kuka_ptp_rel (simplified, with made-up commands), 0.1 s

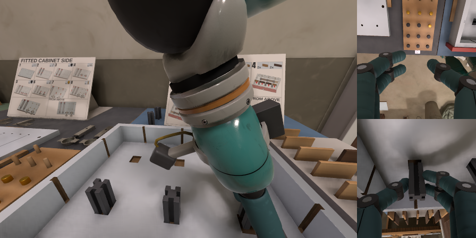R joints 103 41 -97 127 97 -90 124, 267 -145 36, -12 -43 -89, 95 -31 3, 15, tips 0 -16 144, 12 17 146, -12 16 146. L joints 107 91 -76 119 -67 93 -60, 373 289 234, 0 -1 -100, -38 -93 1, 31, tips 0 25 146, 12 -24 147, -12 -23 147. Torso joints 473. Base. Head -15 23. Camera 197 -24 200, 89 -24 -40, -26 -96 0

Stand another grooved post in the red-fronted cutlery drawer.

R: PTP_REL {A1 -0.14, A2 -0.18, A3 -0.09, A4 -0.28, A5 -0.17, A6 0.04, A7 -0.09}
R: GRIP(0.9)
L: GRIP(31.1)
